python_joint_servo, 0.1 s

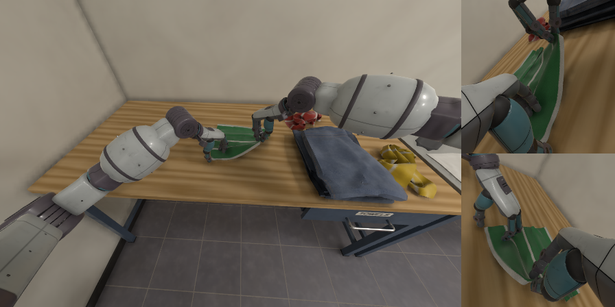R joints 120 46 -94 103 79 -49 15, 770 -77 903, 0 0 -100, 69 73 0, 0, tips 21 46 153, 32 63 155, 5 58 153. L joints 73 41 -44 111 51 -73 13, 732 118 820, 1 0 -100, -80 59 -1, 64, tips 22 -15 153, 30 -100 155, 6 -99 154. Torso joints 374. Base. Head 5 45. Camera 235 7 1326, 70 6 -71, 9 -100 0
right.servo_j([2.089, 0.799, -1.637, 1.806, 1.373, -0.856, 0.258])
right.gripper.move(0.000)
right.move_thumb(0.021, 0.046, 0.153)
right.move_index(0.032, 0.063, 0.155)
right.move_middle(0.005, 0.058, 0.153)
left.servo_j([1.282, 0.718, -0.767, 1.931, 0.897, -1.270, 0.231])
left.gripper.move(0.064)
left.move_thumb(0.022, -0.015, 0.153)
left.move_index(0.030, -0.100, 0.155)
left.move_middle(0.006, -0.099, 0.154)
torso.move(0.374)
base.move(0.000, 0.000, 0.000)
head.move(0.087, 0.785)

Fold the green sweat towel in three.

right.servo_j([2.089, 0.798, -1.637, 1.804, 1.374, -0.856, 0.257])
right.gripper.move(0.001)
right.move_thumb(0.025, 0.078, 0.140)
right.move_index(0.029, 0.044, 0.145)
right.move_middle(0.007, 0.051, 0.149)
left.servo_j([1.285, 0.711, -0.772, 1.919, 0.898, -1.273, 0.227])
left.gripper.move(0.054)
left.move_thumb(0.022, -0.021, 0.153)
left.move_index(0.030, -0.095, 0.155)
left.move_middle(0.006, -0.094, 0.154)
